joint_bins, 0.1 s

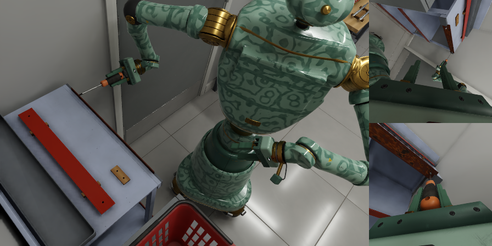R joints -34 79 -64 95 -15 -138 -6, 126 -603 906, 86 -51 1, -32 -53 78, 33. L joints 57 37 -69 126 93 -61 97, 334 -35 1036, -4 -80 -60, 7 -60 80, 50. Torso joints 379. Base. Camera 870 -167 1838, -58 -7 -81, -31 94 14

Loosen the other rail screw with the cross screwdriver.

121 128 136 128 125 130 170 0 128 128 128 128 128 128 128 117 128 128 128 128
